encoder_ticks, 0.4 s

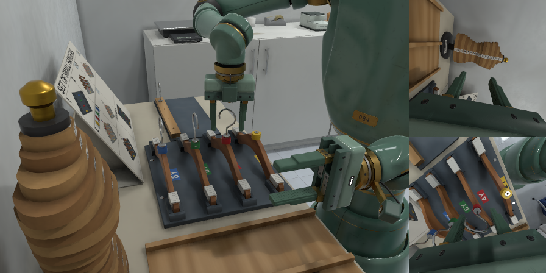R joints 71 48 -78 118 108 -111 -128, 406 -200 133, 1 0 -100, -78 63 0, 55. L joints 38 37 -68 111 -34 -52 15, 540 78 189, 93 -36 0, 0 0 100, 52. Torso joints 354. Base. Camera 869 322 487, -53 -70 -49, -80 60 0
2857,2596,1162,3386,3279,781,596,55,2482,2466,1271,3312,1656,1461,2218,52,354,0,0,2048

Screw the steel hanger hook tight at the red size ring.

2826,2592,1197,3386,3279,754,222,0,2482,2466,1271,3312,1656,1461,2218,52,354,0,0,2048
